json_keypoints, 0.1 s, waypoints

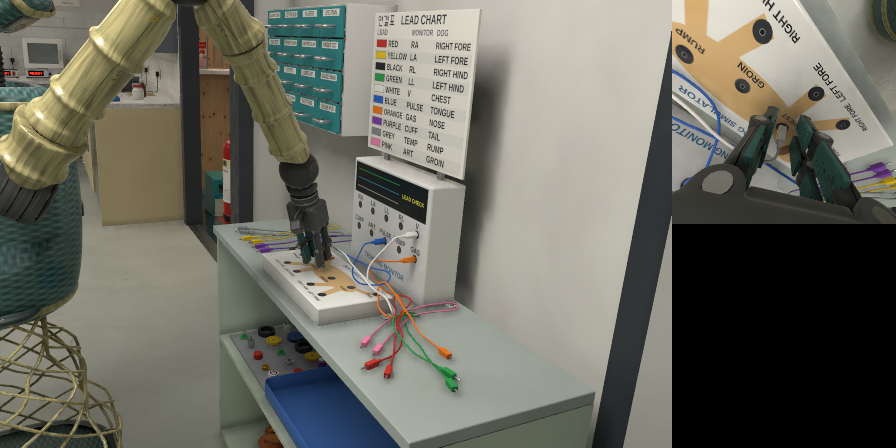R 686 -276 838, 30 14 -94, -45 89 -1, 27. Base. Camera 55 -1498 1328, 47 84 -29, 88 -48 4
{"arm": {"points": [651.1, -293.0, 951.0, 697.1, -296.8, 837.8, 675.9, -254.9, 837.5]}, "base": [0.0, 0.0, 0.000]}

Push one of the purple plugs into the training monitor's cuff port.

{"arm": {"points": [645.7, -294.9, 983.1, 692.2, -299.3, 870.1, 671.1, -257.4, 869.5]}, "base": [0.1, 0.0, 0.001]}
